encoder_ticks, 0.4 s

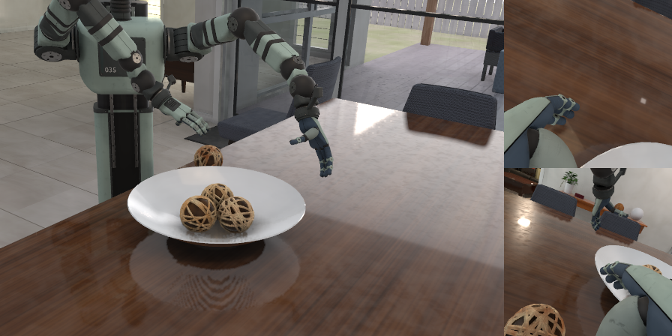R joints 131 -14 50 116 8 30 10, 356 201 146, -15 49 -86, 86 50 13, 81, tips 13 -31 89, 18 111 90, 3 111 91, -11 111 88. L joints 120 25 -16 59 -16 -24 97, 686 453 171, 68 -50 -54, -5 -76 64, 81, tips 13 26 94, 18 -104 94, 3 -105 96, -11 -105 93. Torso joints 676. Camera 1929 -2 669, -90 22 -37, 22 97 5
3534,1887,2621,3365,2134,2392,2164,81,13,-31,89,18,111,90,3,111,91,-11,111,88,3411,2335,1871,2717,1867,1776,3153,81,13,26,94,18,-104,94,3,-105,96,-11,-105,93,676

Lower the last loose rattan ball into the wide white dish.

3482,1883,2636,3348,2163,2412,2143,81,13,-26,93,18,105,94,3,106,95,-11,106,91,3409,2335,1872,2714,1867,1775,3153,81,13,26,94,18,-104,94,3,-105,95,-11,-105,93,676
